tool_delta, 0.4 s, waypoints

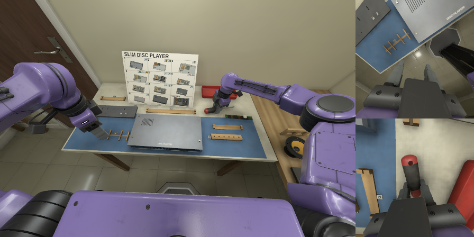R 239 574 465, -6 100 -1, -24 0 97, 30. L -280 376 210, 0 100 0, 66 0 -75, 55. Base. Head 2 55. Camera 589, 0 82 57, 100 0 0

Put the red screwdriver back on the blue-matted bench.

R500500499500500500515 L500500500500500500485 B500500500
